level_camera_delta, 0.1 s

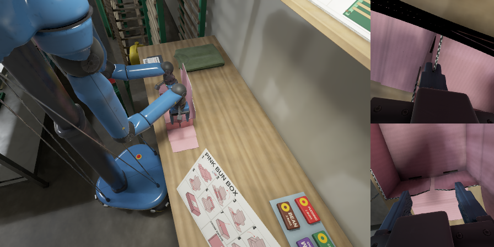R -42 888 677, -1 100 -1, 97 2 23, 76. L -89 924 903, 10 99 3, 38 -1 -92, 2. Base. Camera 970, -1 81 59, 100 1 0

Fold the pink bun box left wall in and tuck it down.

R500505501501500499494 L499504500499501502516 B500500500
